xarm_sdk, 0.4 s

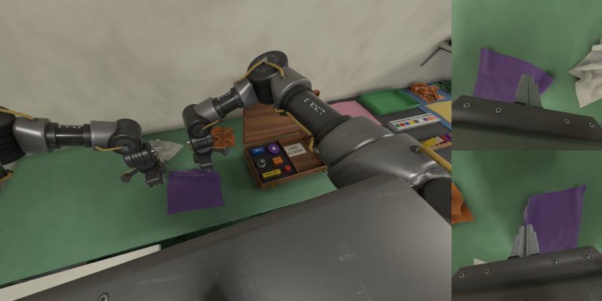R 452 -36 97, -1 -1 -100, -100 8 1, 2. L 449 167 93, 0 0 -100, 100 5 0, 0. Base. Camera 118 -21 709, 54 -17 -83, -29 -96 0
right.set_servo_cartesian([451.8, -35.9, 96.6, 179.6, -0.5, -94.7])
right.set_gripper_position(15)
left.set_servo_cartesian([449.4, 166.6, 93.5, 179.9, 0.0, 92.7])
left.set_gripper_position(0)
base.move(0.0, 0.0, 0.0)

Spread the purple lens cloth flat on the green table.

right.set_servo_cartesian([452.1, -36.0, 96.0, 179.5, -0.5, -94.6])
right.set_gripper_position(0)
left.set_servo_cartesian([478.1, 146.5, 51.0, 180.0, 0.0, 90.2])
left.set_gripper_position(160)
